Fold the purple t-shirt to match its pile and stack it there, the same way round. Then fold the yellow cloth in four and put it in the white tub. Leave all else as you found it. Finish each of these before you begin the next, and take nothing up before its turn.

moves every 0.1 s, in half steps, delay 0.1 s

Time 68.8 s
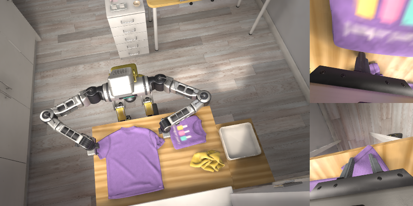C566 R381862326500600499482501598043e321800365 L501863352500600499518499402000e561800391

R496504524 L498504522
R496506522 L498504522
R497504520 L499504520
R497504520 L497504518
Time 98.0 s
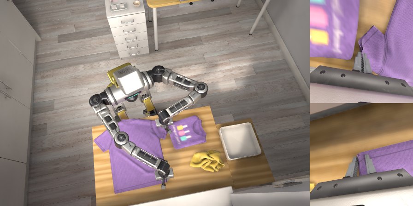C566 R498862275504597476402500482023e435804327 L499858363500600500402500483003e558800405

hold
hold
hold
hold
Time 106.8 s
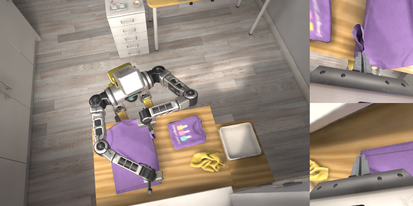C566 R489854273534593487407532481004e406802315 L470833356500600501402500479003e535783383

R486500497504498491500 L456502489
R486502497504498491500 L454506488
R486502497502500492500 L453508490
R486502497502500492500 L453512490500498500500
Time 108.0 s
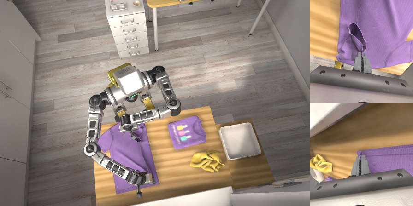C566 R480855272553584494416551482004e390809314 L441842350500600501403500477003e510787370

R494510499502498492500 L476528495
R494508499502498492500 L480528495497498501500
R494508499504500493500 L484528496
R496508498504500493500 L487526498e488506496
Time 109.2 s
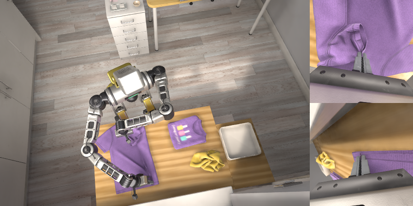C566 R478860271564577499424563482004e385815315 L433857348500600500403500475003e503793367

R500504500501498498500 L500510500
hold
hold
hold
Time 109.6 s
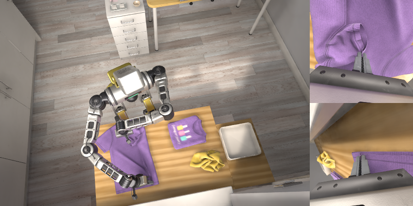C566 R478860271565576499425564482004e385815315 L433859348500600500403500475003e503794367

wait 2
L498500504
R497502501 L496500507501502498500
L492500512503504499500
R496500500 L491502513502504501500
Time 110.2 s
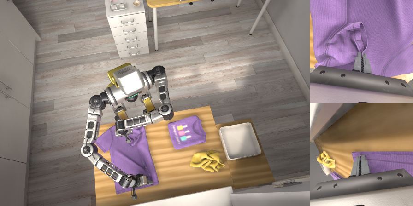C566 R477860271565576499425564482004e385815315 L433859349500600500403500477003e502794367

R496500500 L490502515500504500500
R496500500 L490502515500506500500
R496500500 L490500515
R495500497 L491500513500504500500
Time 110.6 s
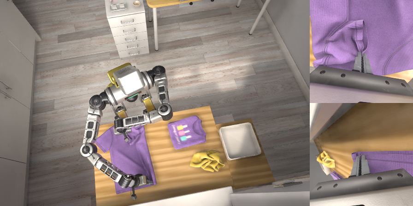C566 R476860271565576500425564482004e384815315 L430859353500600500402500480003e500794366

L492500512500504500500
R496500498 L496502509
hold
L499500502
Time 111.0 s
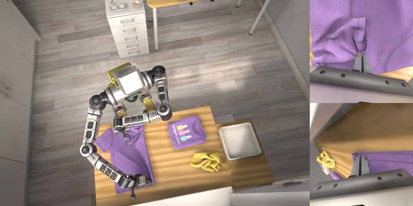C566 R476860271565576500425564482004e383815316 L429859355500600500402500482003e500794366

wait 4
R500498500500500500496 L500500500500502500504
R500498500500500500505 L498500499500502500507
hold
R500500500500500500510 L500500500500500500511
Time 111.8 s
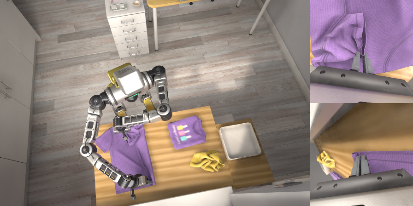C566 R476860271565576500425564482007e383815316 L429859355500600500402500483010e499794366

R500498500
L501502498
R497500501 L496502498499500502500
R496500500 L494500499499500506500
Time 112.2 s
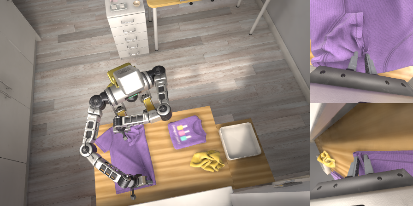C566 R476859271565576500425564482016e383815316 L429859355500600500402500483021e499794366

R492500498 L489500499499500506500
R489500499 L486500497499500506500
R486498497 L482500496499500506500
R484498496 L482500496499500506500
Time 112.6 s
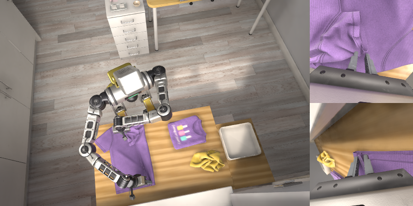C566 R474859271565576500425564482016e381815316 L426859354495600499402495483021e499795366

R482498496 L481500497498500508500
R481498497 L481500497498500508500
R483498498 L483500498499500506500
R482498496 L487500498499500506500
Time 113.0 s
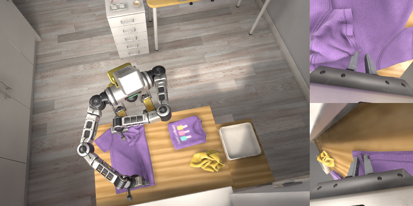C566 R470859270565576500425564482016e378815316 L422859353490599498402490483021e498796366

R482498496499500502500 L492498498499500506500
R485496499497498505500 L496498498500498504500
R487490500496496509500 L500494500499496502500
R487486500494496513500 L501490498500496500500
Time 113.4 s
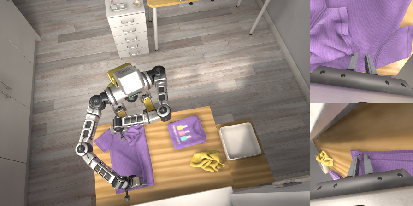C566 R466858269563578499424561480016e377814317 L421859353486599498403486482021e499796366

R486480502493496514500 L502484496500496500500
R485476504495496515500 L501480498500496500500
R487472504495494515500 L502476496500496500500
R487470507493494514500 L502474496502496501500
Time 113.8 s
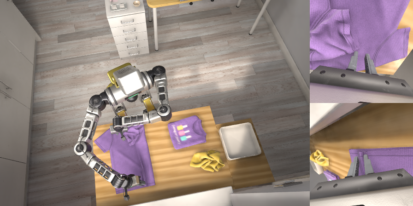C566 R463853270554584497418552475016e377809316 L421855353486599497403486479021e500794366

R487472507494496513500 L502474496502496501500
R488474505495496511500 L502476496500496500500
R491476504496496509500 L502480496500496500500
R494480504498498508500 L504482497
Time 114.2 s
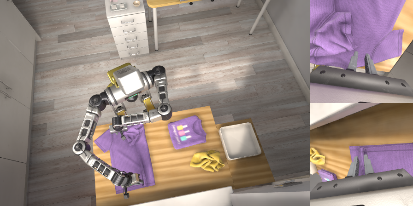C566 R460847271547588495415543470016e376805316 L422850352486599498404486476021e500792367

R496486503499498506500 L504486497501498498500
R496490503498498504500 L502492496
L498496499
hold
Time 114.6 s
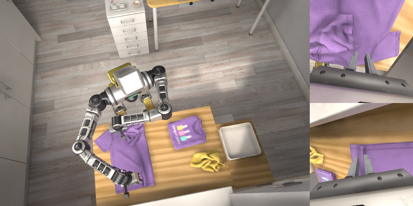C566 R459844272543590494414540468016e377803316 L422847351487599498404487474021e500791367

hold
hold
R496498500501498503503 L513498502500498500503
R492496498500498504504 L525496504500496500500
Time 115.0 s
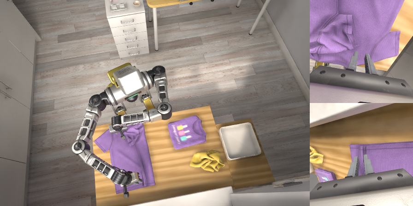C566 R459844272542590495414539467020e377803316 L424847351487599498405487473024e501791367

R487494498499496506500 L538492505501494498500
R483494498500494509503 L546490507501494498503
R480492499501494512500 L559486507502492496500
R479492501500492513504 L571484506502490496504
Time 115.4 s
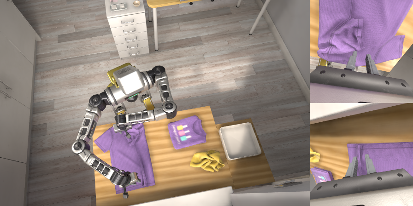C566 R456843271537593496413533464023e377801316 L433844353488599498406488469027e510789369

R476490504499490515500 L581482504502488496500
R476490504501490516504e506478501 L586482503503488495503
R479490505501488516500 L589484502503488495500
R482490509500488518504 L587486501503486495503
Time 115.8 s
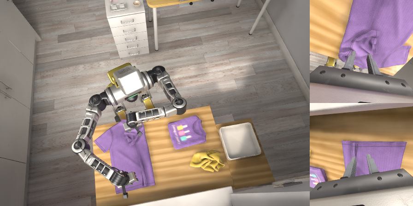C566 R450840272525597499413522456035e379797316 L454840354492600498409492459037e525787375

R483492512500490518500 L584486497503486495500
R485492513501490516504 L583486495501488494503e555488538
R488494514501488516500 L581488494501488494500e551486541
R489494517498488517504 L582490492503486495503e546496538
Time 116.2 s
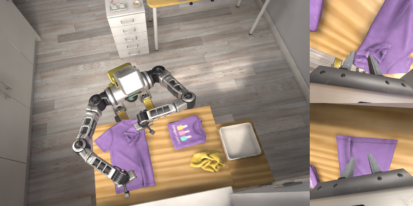C566 R447839275512599500415511449043e381794316 L472837353496600498413496450043e538785384

R491496518498490517500 L580492491503486495500e542502537
R493496519501490516500 L578492487503488495500
R495498520502488514500 L577494485501488494500
R497500523500486509500 L576496482496486494500
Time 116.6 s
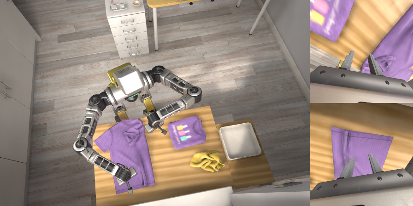C566 R446838280501600500419501441043e383792316 L489836350500600499419499442043e547786392

R501500530500484504500 L576496473493486492500
R502500537499482502503 L576498464493486492503
R504500545500482500500 L577498453493488492500
R507500553500482500500 L576498446493488492500
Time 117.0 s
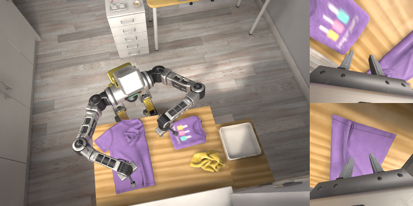C566 R446838287500600500426500432046e380792316 L504835343505600495424500435046e552787398

R509500558500482500500 L576498437491486491500
R513500563502482501500 L575498430491486491500e494496495
R514498565503484499500 L572498427493488492500
R514500565501484498500 L568498427493488492500
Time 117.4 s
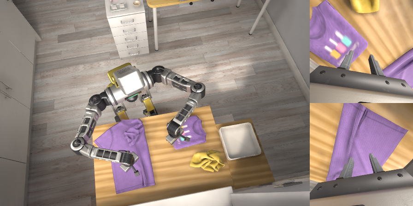C566 R448838301500600500436500423046e379792317 L521835329511599490431501427046e550787397

R514500561500486500500 L559500431492490494500
R514500556502488501500 L549500437492492494500
R513500549502490501500 L541500445494492495500
R512500539500490500500 L534500454494494495500
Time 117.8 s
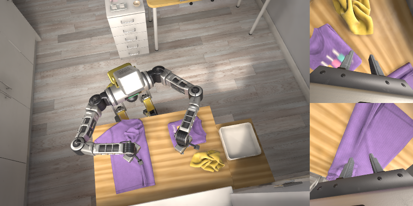C566 R451838313500600500444500417046e380792317 L533835315516598487437500423046e546788391

R510500530500492500500 L527500464496496496500
R508500524 L518498473496496498500
R504500513502498501500 L508500484
L503500495
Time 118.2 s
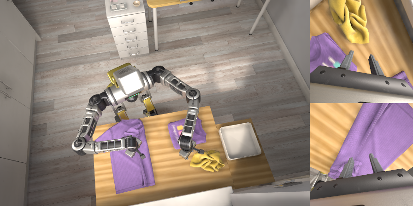C566 R453838318500600500447500415046e381792316 L537835310518597485439500421046e543789388

hold
hold
B500500497
B500500489
B500500477
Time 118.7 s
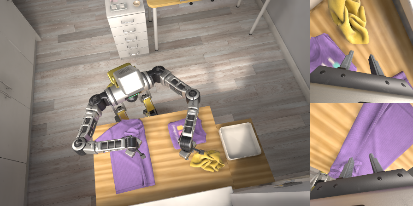C566 R452838318499600500447500415046e380792317 L537835309518597485438500421046e543789386

R498500499 L498500499 B500500465
B500500455
R497500501 L498500499 B500500445
L498500499 B500500437
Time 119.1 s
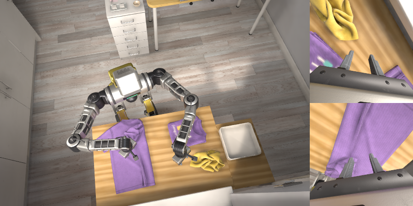C566 R437838317499600500435500424046e366792326 L519835296516597483428499431046e536789373

R498500499 B500500431
L498500499 B500500427
B500500424
B500500423
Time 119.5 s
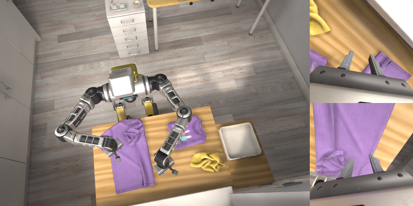C566 R416838319500600500422500437046e346792344 L493835283512597480416500446046e522789352

B500500425
B500500429
B500500435
B500500441
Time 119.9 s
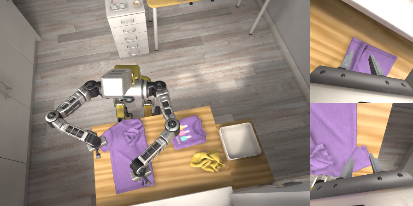C566 R393838326500600500410500456046e330792366 L459835274508597478406500466046e504789335

B500500450
B500500460
L502500500 B500500471
R502500500 B500500483
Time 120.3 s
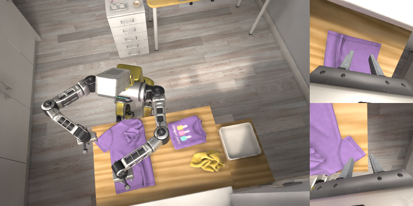C566 R378838334500600500404500471046e323792380 L436835272504597477402500480046e492789327

L504500499
hold
hold
hold
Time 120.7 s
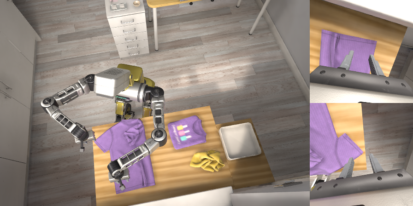C566 R378838335500600501404500471046e323792381 L435835272504597477402500481046e492789327

R502506501500498500500 L492506494
R507512502500494500497 L484514488500500500497
R511520503500490500500 L474524480
R514526505500486500496 L469530475
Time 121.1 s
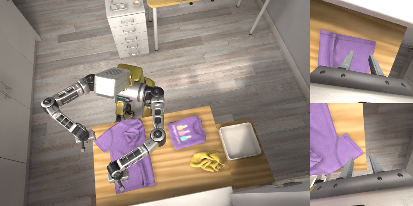C566 R379840335500600501405500468043e323793380 L432838270504597477402500481043e487790326

R514530507500484500500 L468534473
R512530505500484500500 L470536475500502500496
R511530503499484498500 L473534478
R509532504499486498497 L479536483500500500500
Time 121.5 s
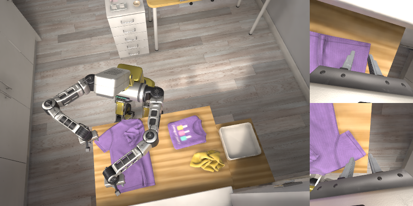C566 R382847336500600501410500456041e324796379 L426845264504597477402500482039e476795327

R507532502498488501500 L484536486500500500500
R504532501500488500500 L489536489
R504534501500492500500 L494534491
R502534501500494500500 L497536495500500500500
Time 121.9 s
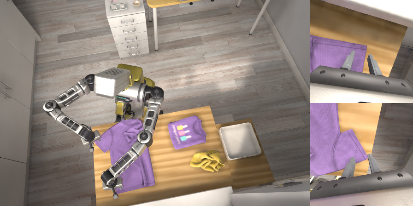C566 R383854337500600500414500449038e324800378 L423853262504597478402500482039e469800327

R502530501 L497534497
R500526500500498500500 L497530497
R500520500 L499522498
R500514500500498500500 L500516500
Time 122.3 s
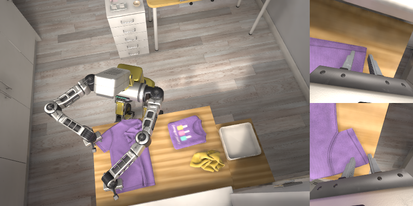C566 R383860337500600500415500447038e324802378 L423860261504597478402500482039e468803328

hold
R500502500
hold
hold
R498502499 L499502498
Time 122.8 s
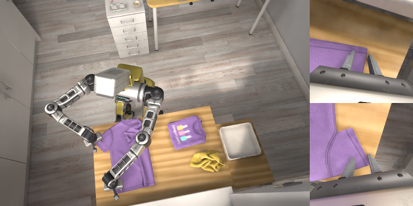C566 R383861337500600500415500447038e324803378 L423861261504597478402500482039e468804328

R495504497 L499504498
R495506497 L500506500
R498508499 L500506500
R500508500 L499506498
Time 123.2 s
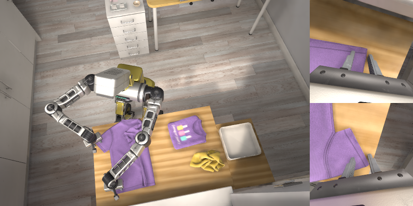C566 R383862336500600500415500447038e324803378 L423862261504597478402500482039e467805328

R500506500 L499506498
R500508500 L501506498
L502506499
R500508500500500500494 L502506499500500500493
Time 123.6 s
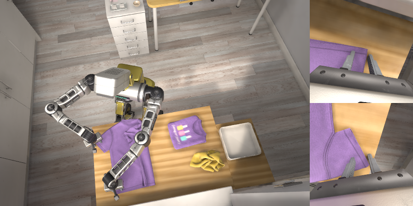C566 R383863336500600500415500447034e324804378 L423862261504597477402500482037e467805328

R502508501 L504506499
R503508503500500500490 L506506500500500500490
R505508505501500502490 L508506500500500500490
R505508505501500502496 L508508500502500499496
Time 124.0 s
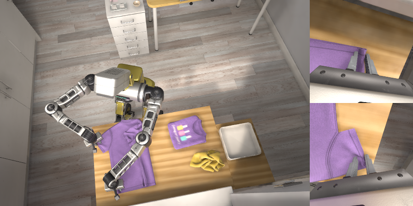C566 R383863337500600500415500447021e324804378 L424862261504597477402500482022e469805327

R507508504 L508506500
R507508504500500500493 L509506502500500500493
R508508506 L511508501
R505508505500500500495 L508508500500500500495
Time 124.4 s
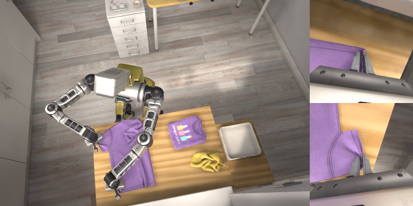C566 R385863338500600499415500447010e324804377 L425862261504597477402500482010e471804327

R503506503502500499495 L504506499502500499495
L502508499
hold
hold
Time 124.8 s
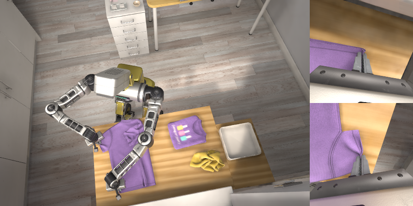C566 R385863338501600500415500447004e324804377 L426862261504597478402500483004e471804327

R501508502
hold
hold
hold
hold
hold
hold
hold
hold
R501506502
hold
R501508502
hold
hold
hold
hold
hold
hold
hold
hold
hold
hold
hold
hold
hold
hold
hold
hold
hold
hold
hold
hold
hold
R501506502 L502510499
hold
R501508502 L502508499
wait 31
R501506502
R501502502501502502500 L502506499501500502500
R502496501 L502504499499498504500
R504490501502502499500 L502500499499498504500
R504484501502504499500 L504498499499500504500
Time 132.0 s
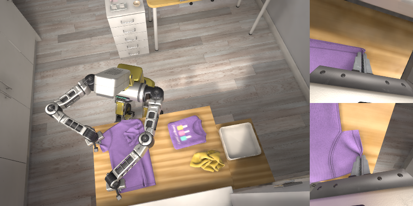C566 R385862338500600500415500448004e325803377 L426862261502597477402498482004e474804326

R504482501500506500500 L504496499500500506500
R509480502500506500500 L502492501500500506500
R509476502501506502500 L502490501500500506500
R511474501501508502500 L504488501500500508500
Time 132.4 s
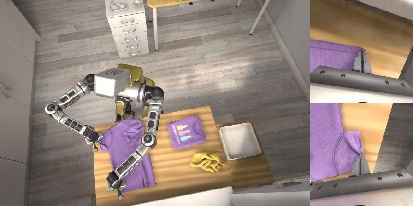C566 R387857339500600500412500452004e326801376 L426861261498597477402493482004e478804326

R515474502500508500500 L506488500501498510500
R518474506500508500500 L504490501499498511500
R520472505500508500500 L506490500498500509500
R524472506500508500500 L509490502498500509500
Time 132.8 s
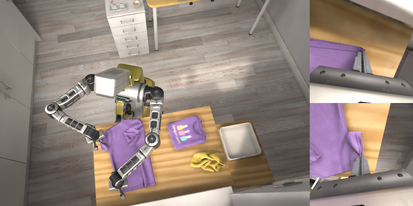C566 R390852339499600500410500457004e328798374 L427858261492597476403487481004e484803325

R529474507500508500500 L511490503499500511500
R533474508500508500500 L513490503501498510500
R536476509500508500500 L513490503500498508500
R536480509500508500500 L513492503498500509500
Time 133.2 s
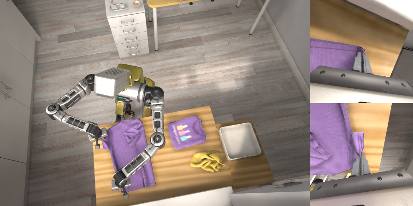C566 R398845341499600500407500463004e332795371 L430856262484596475404479480004e491802325

R538482509500508500500 L513492503499500511500
R539482508500510500500 L513494503501500510500
R542484509502510499500 L515494502501500510500
R542486511500508500500 L515496502498500509500
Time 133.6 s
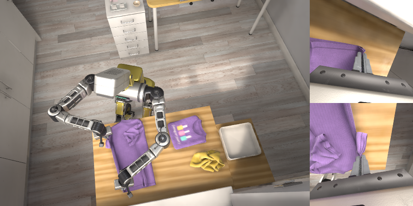C566 R406841343499600501405500469003e339792366 L433854263477594475406472481004e499803326

R544488511500508500500 L516496504498500509500
R544492511499508498500e535486482 L516496504499500511500
R544496511499508498500e535484484 L517498502499500511500
R544500511500508500500 L517500502500500508500
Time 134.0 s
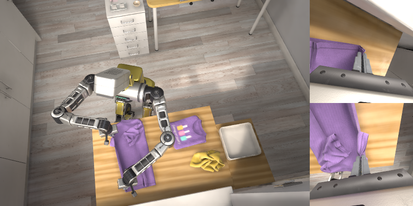C566 R416839346500600500403500475003e346789362 L437853263470592473408465481004e506804327

R544502511500508500500 L516500504500500508500
R544504511500508500500 L516500504499500511500
R542504511500508500500 L515502502499498511500
R540504510500508500500 L515502502499498511500
